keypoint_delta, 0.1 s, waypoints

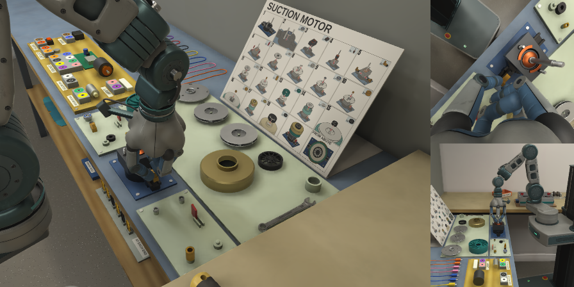R -115 491 593, -13 98 18, 83 0 55, 2, tips 0 -11 159, -15 0 128, 0 10 158, 23 0 97. Base. Camera 1349, 1 58 81, 100 -1 0

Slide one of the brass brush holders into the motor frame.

R501503499503501504496500499t500512494i497500497m500482489r501500501 B500500500
